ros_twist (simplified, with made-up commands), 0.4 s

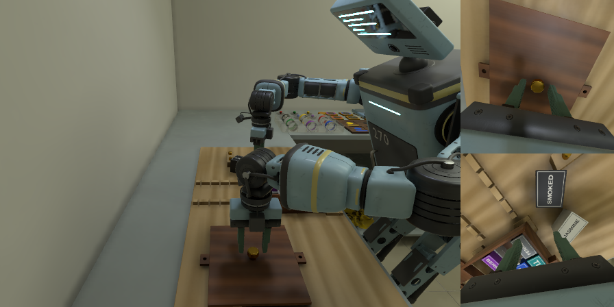R 509 -128 103, 0 1 -100, -34 -94 -1, 64. L 579 292 54, 0 0 -100, -100 1 0, 45. Base. Camera 663 809 511, -5 -92 -39, -100 5 2

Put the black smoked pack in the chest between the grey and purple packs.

right_twist: {linear: {x: 0.129, y: -0.143, z: -0.010}, angular: {x: -0.01, y: 0.01, z: -0.48}}
right_gripper: {position: 0.064}
left_twist: {linear: {x: 0.000, y: 0.000, z: 0.000}, angular: {x: 0.00, y: 0.00, z: 0.00}}
left_gripper: {position: 0.045}
cmd_vel: {linear: {x: 0.000, y: 0.000}, angular: {z: 0.000}}
